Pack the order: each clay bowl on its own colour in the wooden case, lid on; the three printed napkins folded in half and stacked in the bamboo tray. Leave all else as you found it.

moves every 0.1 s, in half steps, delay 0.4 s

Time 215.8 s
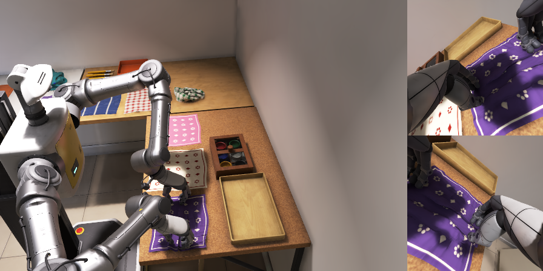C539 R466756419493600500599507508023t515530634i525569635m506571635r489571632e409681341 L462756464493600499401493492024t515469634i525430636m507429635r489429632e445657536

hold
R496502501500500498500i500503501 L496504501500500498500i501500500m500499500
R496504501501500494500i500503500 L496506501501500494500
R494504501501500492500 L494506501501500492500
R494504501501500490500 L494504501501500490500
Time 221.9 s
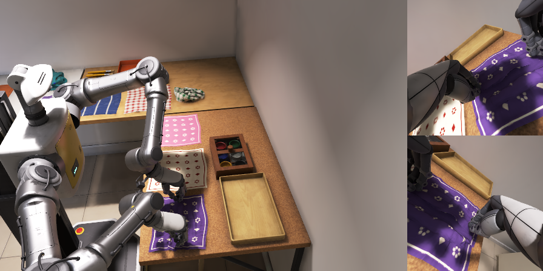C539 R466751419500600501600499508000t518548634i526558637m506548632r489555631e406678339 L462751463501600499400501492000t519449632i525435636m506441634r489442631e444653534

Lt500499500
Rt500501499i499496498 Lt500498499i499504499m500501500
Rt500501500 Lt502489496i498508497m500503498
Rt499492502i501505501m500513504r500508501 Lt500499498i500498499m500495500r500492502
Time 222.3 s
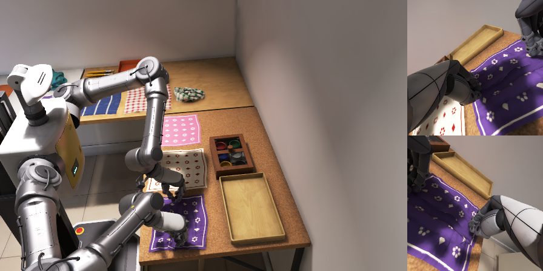C539 R466751419500600501600499508000t518548633i526558637m506549633r489555631e406678339 L462752463501600499400501492000t517457634i525441636m506445635r489445631e444653534

Rt495474503i501523503m500528505r500520502 Lt497520501i502482502m501474503r500479502
Rt494463501i502531501m500535502r500531501 Lt494537501i501460501m501463501r500468501
Rt495468499i500529499m500531499r500531499 Lt494534501i500472501m500472500r500470498
Ri498518497m500518498 Li499480498m499484498r500481498
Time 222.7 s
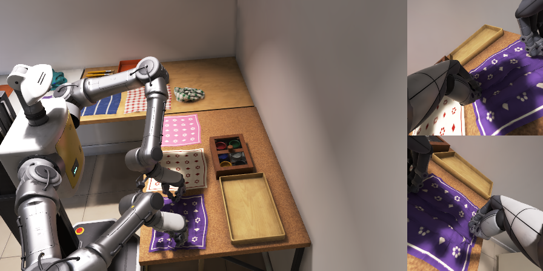C539 R466751419500600501600499508000t518548633i526557636m506551633r489555631e406678339 L462752463501600499400501492000t518456633i525445635m507446635r489445631e444653534

Lm499493499
hold
Rt500500499i499500500 Lr500499500
Rt500501500i500499500
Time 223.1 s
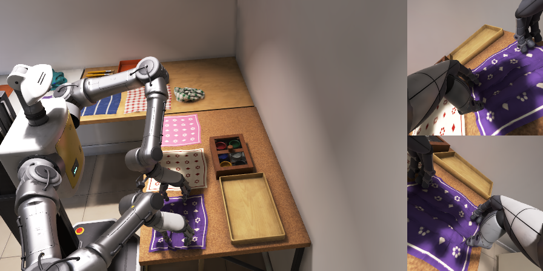C539 R466751419500600501600499508057t512514635i527587638m506588637r489586633e406678339 L462752463501600499400501492058t512486634i526412637m507412636r489413633e444653534

Rm501500499
Lt500499500
R496498501
R492498501 L496498501500500502500
R490498501500500502500 L492498501
R490500503 L492500501500500502500
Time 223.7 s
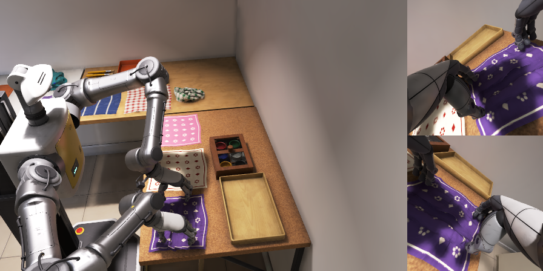C539 R466751419500600501600499508071t512507634i525594636m506595635r489595632e406678339 L462752463501600499400501492072t511493634i525405636m506405635r489405631e444653534

R488500502498500502500 L492502501500500502500
R488500500 L494502501502498502500
R488500500 L494504501502498502500
R488502500500500502500 L494506501500500502500
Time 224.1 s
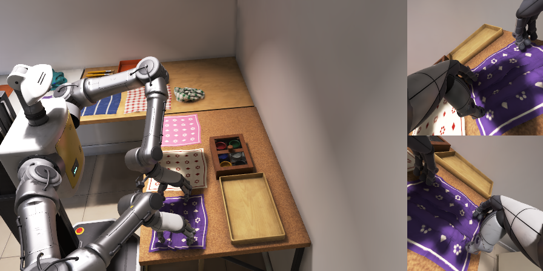C539 R464751419500600501600500508071t512508634i525594636m507595635r489595632e405678339 L461752463500600499400500492071t511493634i525405636m506405635r489405631e444653534

R490506503 L496506501
R493508503 L498506502
R496508501 L498508502
R498508500 L498506502
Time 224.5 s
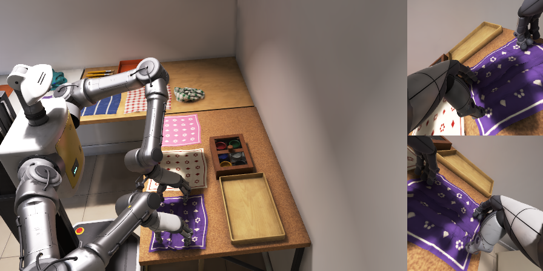C539 R462752419499600500600501508071t512508634i525594636m507595635r489595632e405678339 L460753463498600500400498491071t511493634i525405636m506405635r489405631e444654533

R498508502 L498504502
R498504502 L498504502
R498502502
hold
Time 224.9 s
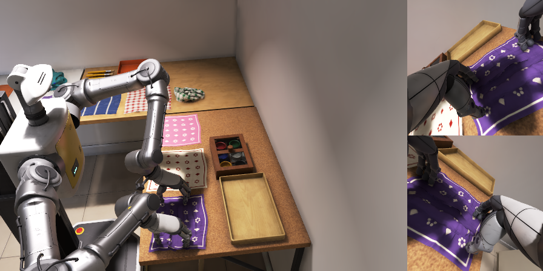C539 R461754419498600500600502508071t512508634i525594636m507595635r489595632e405678339 L460754463498600500400498492071t511493634i525405636m506405635r489405631e444655533

hold
hold
hold
R500500502500500502500 L498500502500500502500
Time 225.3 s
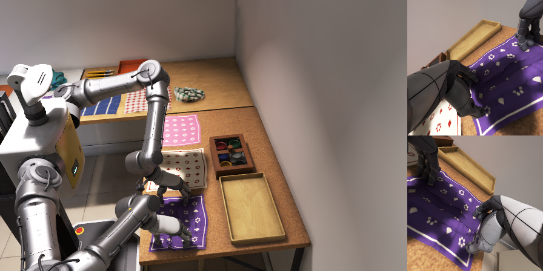C539 R461755419498600500600502508071t512508634i525594636m507595635r489595632e405679339 L460755463498600500400498492071t511493634i525405636m506405635r489405631e445656533

R500502502499500504500 L498502502
R498502502 L500500502500500502500
R498502502 L500500502500500502500
hold
R498502502500500502500m500499501 L498500502
L498502500
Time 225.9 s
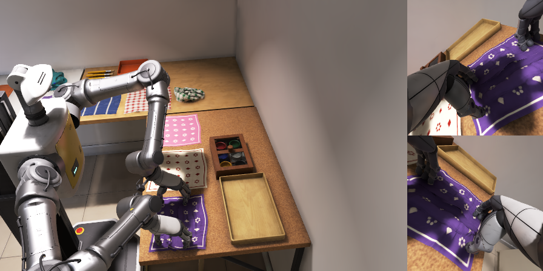C539 R461756419496600500600504508071t512508634i525594636m507595635r489595632e406680339 L460756463497600500400497492071t511493634i525405636m506405635r489405631e445656533

hold
Rm499499501
hold
L498502502
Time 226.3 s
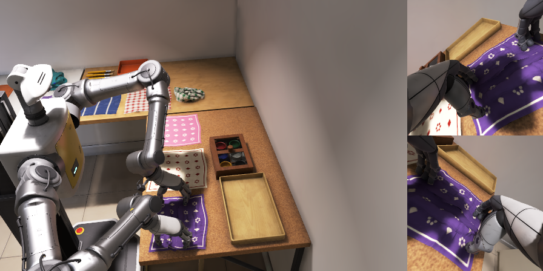C539 R461756419496600500600504508071t512508634i525594636m507595635r489595632e406680339 L460756463496600500400496492071t511493634i525405636m506405635r489405631e445657533

hold
R498502500 L500502502i499500500
R502502500 L502502502
R506502501 L506502503m501500501
R510504501 L508502503
R512502502m500502500 L510502503
R512502502m500505501 L510504501
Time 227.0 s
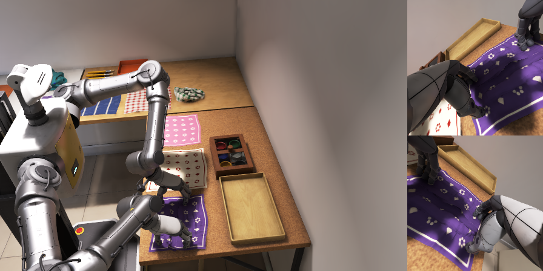C539 R461756419496600500600504508071t512508634i525594636m506594635r489595632e406680339 L460756463497600500400497492071t511493634i525406636m506406635r489405631e445657533

R512504502i500502500m500506501 L510504501i501498500m500495501
R512502502 L510504503m500494501
R512502502m500507501 L510504503i501496500m500493501
R512504504i500502499m501507500 L512504504i501495500
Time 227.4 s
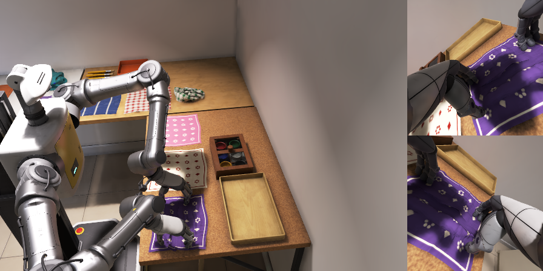C539 R464756419496600500600504508068t512508634i525593636m506591635r489595632e407680340 L462756464496600500400496492068t511493634i524407636m507409635r489405631e445657534

R512504504m501508500 L512504504m500492501
R512502502m501509501 L510504503i501495499m499492500
R512502502i500502500 L510504503m499491500
R512502504i500500501m500508501 L510504503
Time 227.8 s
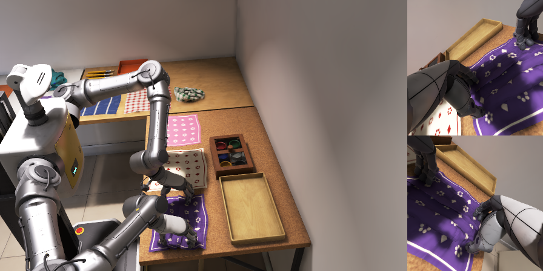C539 R466756420496600500600504508069t512508634i525594636m506591635r489595632e408681340 L463756464497600500400497492068t512493634i525408636m507409635r489405631e445657534

R512504504m500509501 L510504503i499500500m500492501
R512502502m500509501 L510504503i499502500
R512502502i500501500 L512504504i499503501m500492502
R512504502m500507501 L512504504
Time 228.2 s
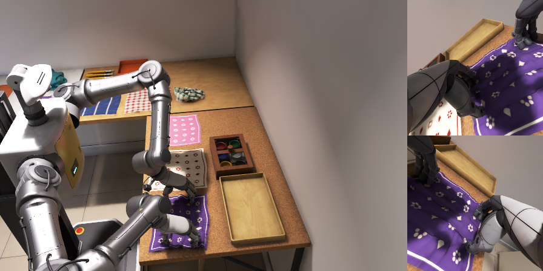C539 R469756420496600500600504508070t512508634i525596635m507593635r489595632e410682341 L466756464497600500400497492072t512493634i526403635m506406635r489405631e445658535

R512502502 L510504503m500491502
R512502502i500502499 L510504503
R510504503i500501500 Lm500490501
L505506505
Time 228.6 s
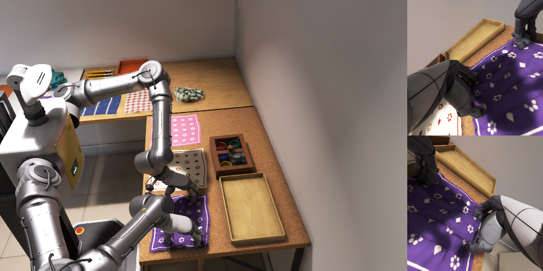C539 R471756420496600500600504508071t512508634i525594636m507595635r489595632e411683342 L468756464497600500400497492070t512493634i525406635m506407635r489405631e445658535

hold
hold
Lm500489501
L501504504500500500500i501499500
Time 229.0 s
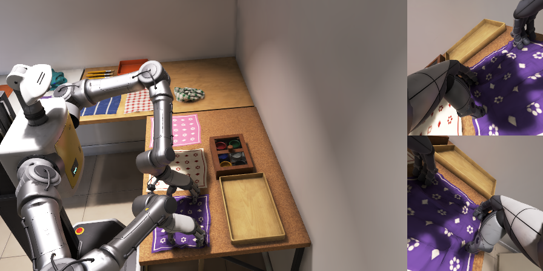C539 R473756420496600500600504508071t512508634i525595635m506594635r489595632e412683342 L469756464497600500400497492070t512493634i524406636m506407635r489405631e446658535

L501504504500500498500
L500506502501500496500
L498504502499500496500
hold
L499504504500500500500
Lm501495500
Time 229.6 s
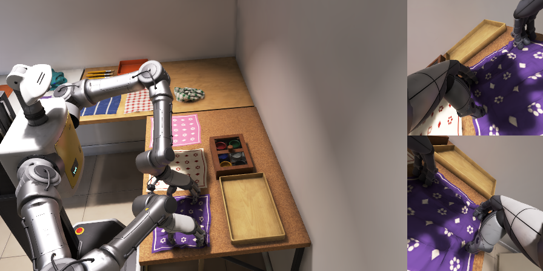C539 R473756420496600500600504508071t512508634i525595636m506594635r489595632e412683342 L469756464498600500400498492071t512493634i525406636m506404636r489405631e445658535

L500504502m500496500
hold
Lm500497500
Lm500498500
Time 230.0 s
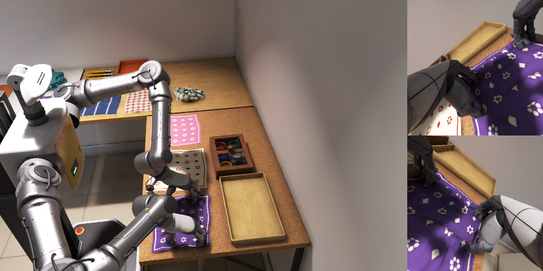C539 R473756420496600500600504508071t512508634i525595636m506594635r489595632e412683342 L469756464501600500400501492073t512493634i525406636m506402636r489405631e445658534

R500504500500500498500
R500504500501500496500 Lm500499500
R498502502501498496500
R498502502501498494500m500508501 Lm500500501
R498504502501500496500 Li499500500
Rt500501500m500505500 Lm500501501
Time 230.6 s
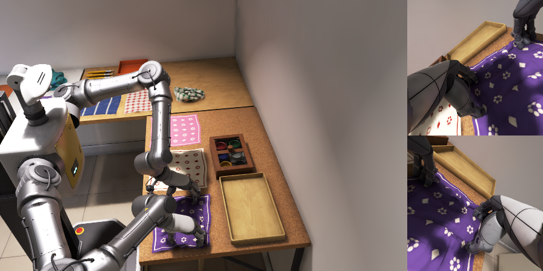C539 R473756420498600500600502508071t512508634i525595636m507595635r489595632e412683342 L469756464501600500400501492072t512493634i525406636m507402635r489405631e445658534

Rt500506500i500498500m500499500r500496500
Rt500510500i500495500m500497500 Lm500502500
Rt500510500m500496500
Rt500507500r500498500 Lm500502500
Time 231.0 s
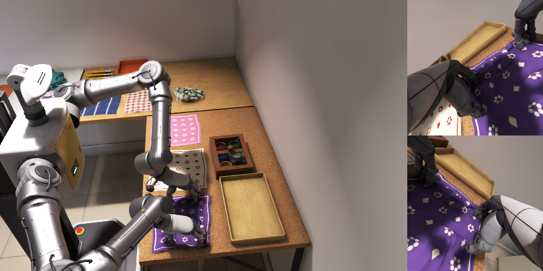C539 R473756420501600500600499508073t512508634i525595636m507599636r489595632e411683342 L469756464501600500400501492072t512493634i525406636m507403635r489405631e445658534

Rt500504500m500495500r500497500
Rt500502500 Lm500503501
Rr500498500
Rt500501500r500498500
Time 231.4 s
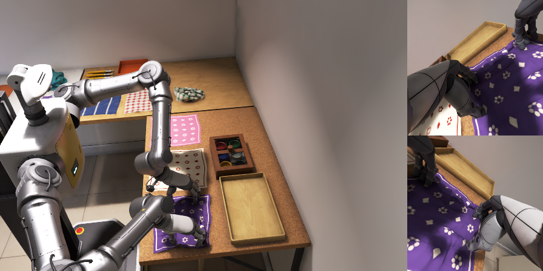C539 R473756420501600500600499508065t512513634i525591636m507598636r489591632e411683342 L469756464501600500400501492072t512493634i524406636m507403635r489405631e445658534

R498504502 Lm500503500
Rt500500499i500501500 L496504501m500504500
L496506501
R498506502 Lt500499500m500503500r500501500
Rt500499501r500501500 Li500499500m500501500r500503500
Rt500498501i500501500r500503500 Lt500494500i500502500m500502500r500505500
Rt499497501i500502500r500505500 L496506501t500490500i500505500m500503500
Rt500498500i500499500m500499500r500503500 Lt500489500m500504500
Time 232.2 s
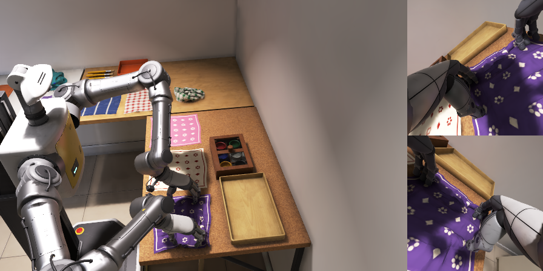C539 R473756420501600500600499508064t512513634i525591636m507595635r489587632e411683342 L470756464501600500400501492071t512493634i524406636m507404635r489405631e445658534

Rm500496500 Lt500490500i500505500m500505500r500501500
Rt500503500i500499500m500499500r500497500 Lt500491500i500505500m500506500r500502500
R496504501t500508500i500497500m500497500 Lt500491499m500506500
Rt501510500i500496500 Lt500491499i500505500m500506500r500503500
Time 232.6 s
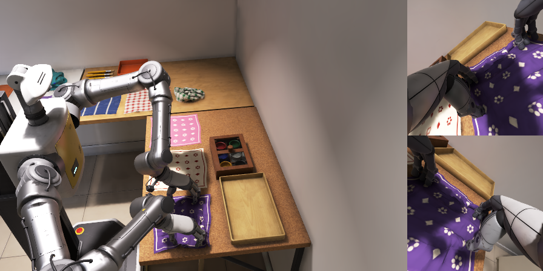C539 R473756420501600500600499508065t512513634i525592636m506595635r489590632e411684342 L469757464501600500400501492069t512491634i524407636m507403635r489409631e445658534

Rt500510499i500496500m500496500r500498500 Lt500491499i500506500m500506500r500503500
Rt501510499i500496500m500495500 Lt500493500i500507500m500506500r500504500
Rt500510499m500495500r500497500 Lt500494500m500507500
Rt500508499i500495499m500494499r500496500 Lt500494499i500507499r500503500
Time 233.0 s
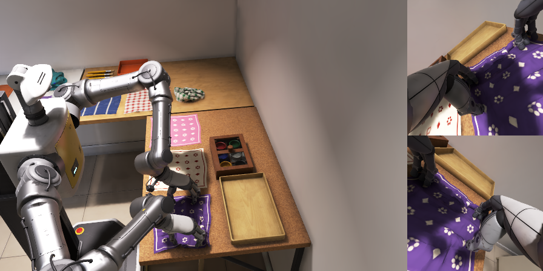C539 R473756420501600500600499508063t513514634i525590636m506595635r489589632e411683342 L469756464501600500400501492061t513485634i525409636m507406635r489411631e445658534

R496506501t500507499i500495499m500493499 Lt500493499i500508499m500506500r500503500
Rt500507499i500495499m500495500r500497500 Lt500493499r500504500
R500504502t500507499i500496500m500496500r500497500 L496504501t500495500i500505500m500507500r500504500
Rt500507499 Lt500496500r500503500
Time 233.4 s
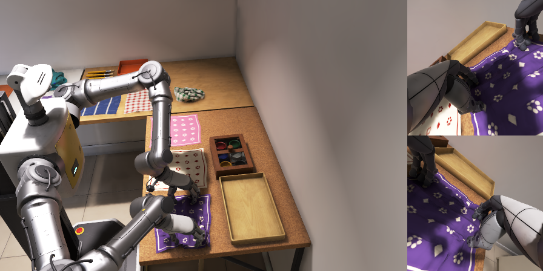C539 R473756420501600500600499508053t514521634i525587636m506593635r489587632e411683342 L469756464501600500400501492052t514480634i525412636m507411635r489415631e445658534

Rt500508499i500497500m500497500r500497500 L496506501t500496500i500503500m500508500r500503500
Rt500507499i500497500m500497500 Lt500496499i500503499m500508499r500503500
R496504501t500505500i500497500m500497500r500497499 Lt500495499i500503500m500509499r500503500
Rt500504500i500496500m500496500 Lt499497499
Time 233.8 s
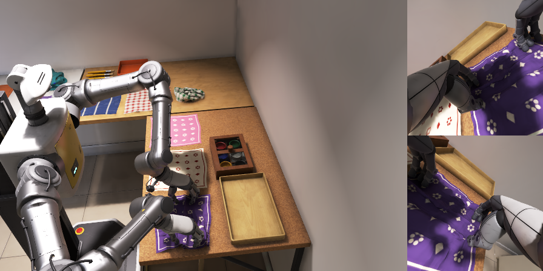C539 R473757420501600500600499508044t514523633i525581635m506586635r489583632e411683342 L470756464501600500400501492041t515473633i525420635m507412635r489420632e445658534

Rt499503500r500497500 Lt499499500r500502500
Rt500503499i500495499m500497500r500497500 Lt498509502i500497501m500505501r500497500
R498506502t499501500i500496500r500497500 Lm500501501
R500498502500500500500t499500500 L500498502500500500500t499508501
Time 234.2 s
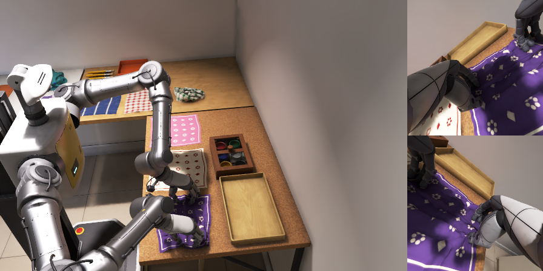C539 R473757420501600500600499508035t515531633i525580635m506584635r489580632e411684342 L470757464501600500400501492033t516469633i525424634m507415635r489423631e445658534

Rt499500500 L500500502t499508501i501497500
Rt499501500i500497499m500499500r500499500 Lt499506500
Rr500498500 Lt499505500i500500499
Ri500499500 Li500501500
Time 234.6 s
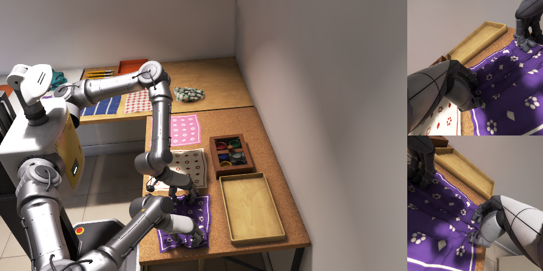C539 R473757420501600500600499508032t516531633i525579635m506580635r489576631e411684342 L470756464501600500400501492033t515471634i524423635m507421635r489422632e445658534

Rt498491501i500504501m500500501r500505500 Lt499504501
Rt498489501
Rt498488501
Rt499491501
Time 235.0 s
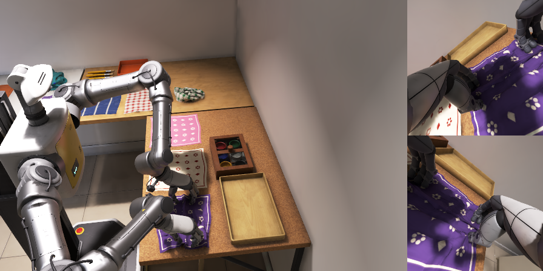C539 R473756420501600500600499508029t516531633i525575634m506579635r489574631e411683342 L470756464501600500400501492039t514477634i525420635m507421635r489421632e445658534

hold
hold
hold
hold
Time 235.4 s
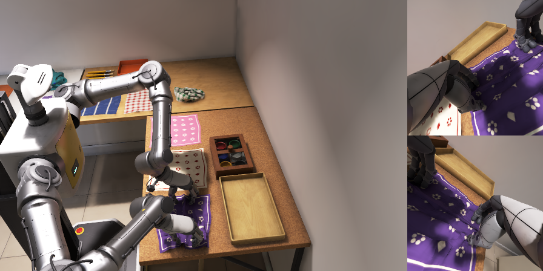C539 R473756420501600500600499508039t514524634i525578635m506579635r489579631e411683342 L470756464501600500400501492040t514477634i525421635m507421635r489421632e445658534

Rt500499500r500499500 Lt500501500i500501500
R496502501t500506499i500498499m500498499r500495500 L498502502m500501500r500501500
Rt501510498i500495499m500497499r500494500 L498504502t500500499
R498504502t501511498i500495499 Lt500501500
Rt500509499m500498500 L498506502t500500501
Rt500506499i500499500r500499500 Lt500499500i500501500r500502500
Rt500506499i500498500m500498500r500498500 Lt500494499i499504499m500503499r500505500
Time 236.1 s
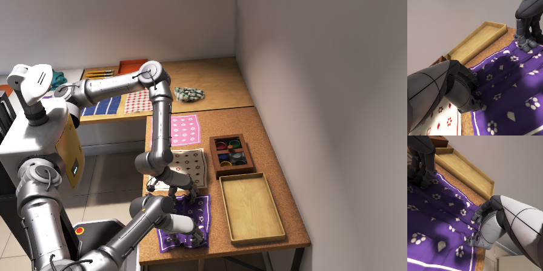C539 R473756420501600500600499508039t514523634i525577635m506578635r489576631e411683342 L470756464501600500400501492039t514477634i525422635m507422635r489422632e445658534

Rt500507499m500498500 Lt501490498i499507499m500504499r500506500
R500504500t500506499i500498500r500498500 Lt501490498
Rt500505499i500498500m500497500 Lt500491499
Rt500506499r500498500 Lt500492499i500502500m500502500r500502500
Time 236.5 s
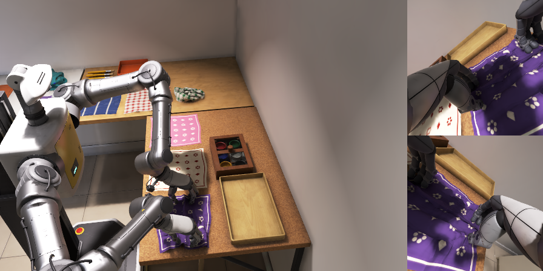C539 R473757420501600500600499508030t515528633i525573634m506575635r489573631e411684342 L470756464501600500400501492038t514476634i525423635m507422635r489423631e445658534

Rt500506499i500498500 Lt500494499i500502500m500502500
R498502502t500504500m500497500 Lt500494499m500502500r500502500
Rt500504500i500498500m500497500r500498500 Lt500493499i500503500m500502500r500502500
R498504502t499503500m500496500 Lt500496500m500502500r500502500
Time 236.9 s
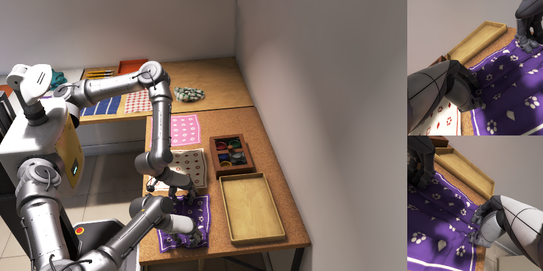C539 R473757420501600500600499508025t516532633i525570634m506574635r489571631e411684342 L469757464501600500400501492027t515471633i524429634m507426634r489428631e445658534

Rt500504499i500498500m500496500r500498500 Lt499497500i500503500m500502500r500502500
Rt500504499i500498500m500496500r500498500 Lt499497500m500503500r500503500
Rt500505499m500496499 Lt499497499i500504499m500503500
Rt499503500i500498500m500496500r500498500 L496506501t499497499i500504499m500503500r500503500
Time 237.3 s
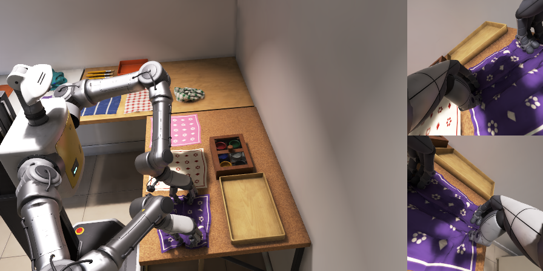C539 R473757420502600500600498508019t516535633i525568634m506573635r489568631e411684342 L470757464501600500400501492019t516465632i524431634m507429634r489431631e445658534

Rt499502500 Lt499497500i500505500
Rt499503500m500496500r500498500 Lt499499500i500504500
Rt500503499i500498499m500495499 L494504501t499507502i500497501m500499501
R498498502500500500500t499503499r500498500 L498500502500500500500t499504502m500501501r500502500
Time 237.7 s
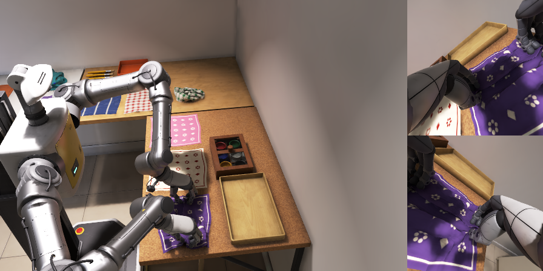C539 R474757420502600500600498508014t517538632i525566634m506571634r489566631e411684342 L470757464502600500400502491014t517462632i524432634m507431635r489434631e445658534

Rt499502499i499498500m500494499 Lt500501502m500504501
Rt499501500 L500500502t500498501m500505500
Rt499501500 Lt500501500i500501500m500501500
Rt499502500i500499500m500499500r500499500 Lt500495498i500505499m500501499r500502500
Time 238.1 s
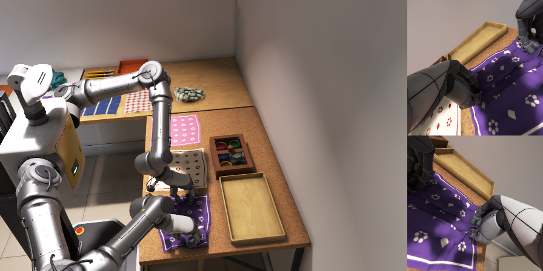C539 R473757420502600500600498508010t517540632i525564634m507570635r489564631e411684342 L470757464502600500400502491015t516463633i524431635m507432635r489436631e445658534

Rt499502500i500498500r500498500 Lt501490497i500508498m500502499
Rt499502499m500498500 Lt501490498
Rt499502499 Lt500494498
R498500502t499502499i500498499m500498500r500499500 L498500502t499498499
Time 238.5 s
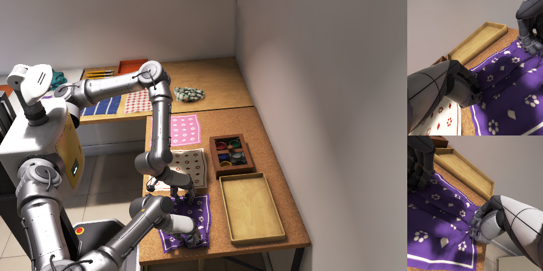C539 R473757420502600500600498508006t517542632i524563634m507565634r489563631e411684342 L470756464502600500400502491014t516463634i524430635m507436635r489438631e445658534

R498502502t499502500 L498502502t499499499m500502499
R498504502t499501500i500499500 Lt499499500
Rt499501500 L498502502t499499500m500501500
Rt499502500i500499500m500499500r500499500 L498502500t499499500
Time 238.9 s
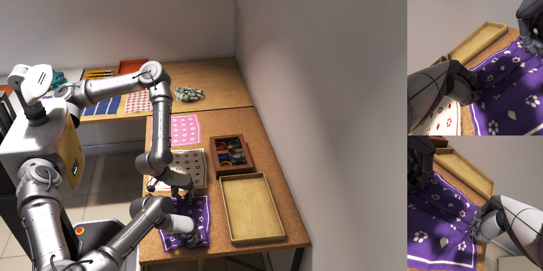C539 R473757420502600500600498508002t518544631i524561634m507563634r489561631e411684342 L470757464502600500400502491000t518454631i525437634m507438635r489439631e445658534

Rt499502500 L498504500t499499500
Rt499502500 Lt499499500i500501500
R500506500t499502499i500498500m500498500r500499500 Lt499499500
Rt499502499 Lt499499499m500501500r500501500
R498504502t500503499 Lt499499499
Rt500503500 Lt499499500
Rr499499500 Lt499499500
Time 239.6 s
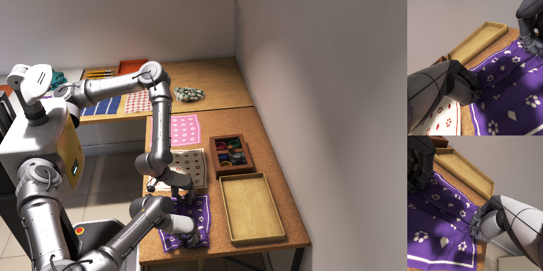C539 R473757420502600500600498508001t518544632i524561634m507563634r489560631e411684342 L470757464502600500400502491000t518453632i525438634m507439634r489439631e445658534

Rt500504499i500498499m500498500 Lt499498500
Rt500504499i500497499r500498500 Lt499498499
Rt500504498 Lt499499499
R498504502t500504498 Lt499499499
Rt500504499 Lt499498500
Rt500504499 Lt499498500
Rt500504499 Lt499498499
Rt500504499m500498499 Lt499498499
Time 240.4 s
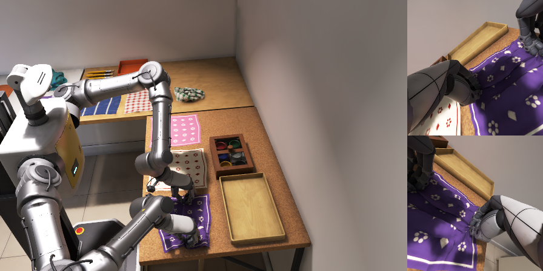C539 R474757420502600500600498508000t518544632i524560634m507562635r489557631e411684342 L470757464502600500400502491000t518454631i524438634m507439634r489440631e445658534

Rt500504499 Lt499498499i500501500
R498502500t500504498 Lt499498500
R498500500t500504499 L498502502t499498500
R498496502t500504499 L496498501t499498499
R498490502t500504499 L498492502t499498499m500501500
R498486502t500504499 L498488502t499498499i500502500r499501500
R498482502t500504499m500498500 L498482502t499498500
R498482502t500504499 L498480502t499498500
R498482502t500504499i499496499 L498482502t499498499m500502500
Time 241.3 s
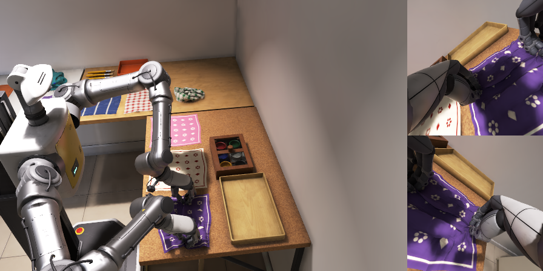C539 R474756420502600500600498508000t518545632i524560634m507561634r489557631e411684342 L470757464502600500400502491000t518453632i525438634m507439634r489440631e445658534

R498482502t500504498r500499500 L500484502t500497499i499502499r500501500
R498482502t500504498m500498499 L500482502t500497499
R498484502t500505499 L498482502t500497499
R498486502t500505499i500496499 L498486502t500497499
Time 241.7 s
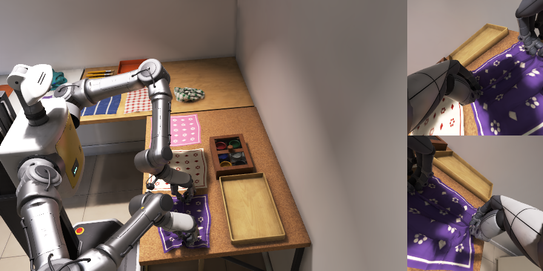C539 R473753420502600500600498508000t518545633i524560634m507560635r489557631e410682341 L470753464502600500400502491000t518453632i525438634m507439634r488441631e445656535

R500488502t500505499 L498490500t500497499
R500492502t500505498r500499500 L498492500t500497499
R498494502t500506498 Lt500497499
Rt500506498 Lt500497499
